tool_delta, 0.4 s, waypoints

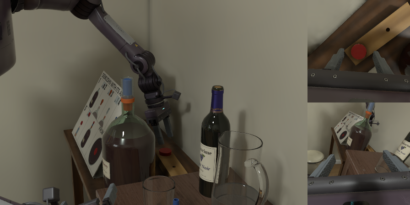R -143 490 794, 11 7 99, 91 -41 -7, 110. L 42 600 1383, 27 95 -13, -45 0 -89, 66. Base. Camera 697, 0 32 95, 100 0 0

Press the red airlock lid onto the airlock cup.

R500500500500500500500 L500501503500500500500 B500500500
